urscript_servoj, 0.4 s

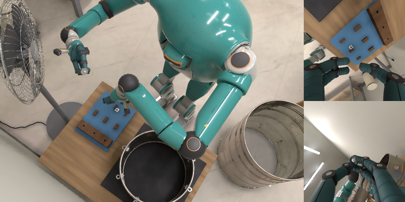R joints 31 40 3 115 139 -44 85, 473 -137 338, 27 88 39, 49 23 -84, 0, tips 0 -4 145, 12 8 147, -12 3 145. L joints 96 39 -69 112 -105 80 65, 425 -40 117, 11 -23 -97, 87 -45 21, 19, tips 0 19 129, 12 -18 131, -12 -18 131. Torso joints 421. Base. Camera 644 344 1253, -27 -24 -93, -74 68 4
servoj([0.5494, 0.7042, 0.0513, 2.0015, 2.4268, -0.7680, 1.4834]) # right
rq_move(255) # right
set_thumb([0.000, -0.004, 0.145]) # right
set_index([0.012, 0.008, 0.147]) # right
set_middle([-0.012, 0.003, 0.145]) # right
servoj([1.6834, 0.6782, -1.1984, 1.9555, -1.8294, 1.4041, 1.1364]) # left
rq_move(216) # left
set_thumb([0.000, 0.019, 0.129]) # left
set_index([0.012, -0.018, 0.131]) # left
set_middle([-0.012, -0.018, 0.131]) # left
set_torso([0.421])
set_base([0.000, 0.000, 0.0000])

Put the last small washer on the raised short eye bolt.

servoj([0.5694, 0.7240, 0.0510, 1.9785, 2.4474, -0.7327, 1.5486]) # right
set_thumb([0.000, 0.006, 0.139]) # right
set_index([0.012, -0.005, 0.142]) # right
set_middle([-0.012, -0.002, 0.143]) # right
servoj([1.7106, 0.4643, -1.3180, 1.6448, -1.7667, 1.5681, 1.2588]) # left
set_base([0.000, 0.000, 0.0001])
